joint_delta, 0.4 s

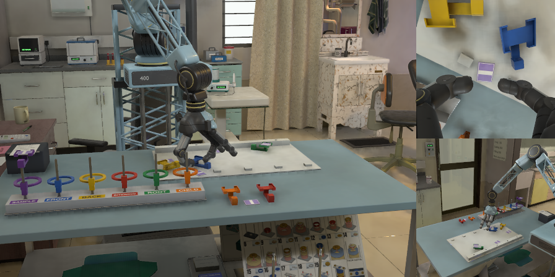R joints 25 54 36 105 -47 38 -74, 704 29 42, -1 3 -100, -38 92 4, 37, tips 0 -31 157, 30 124 157, 0 29 160, -30 125 157. Torso joints 604. Base. Camera 2092 -330 524, -93 26 -27, 27 96 -1

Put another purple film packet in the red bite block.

R485523478495484477512500t500500500i500499500m500500500r500500500 B500500500
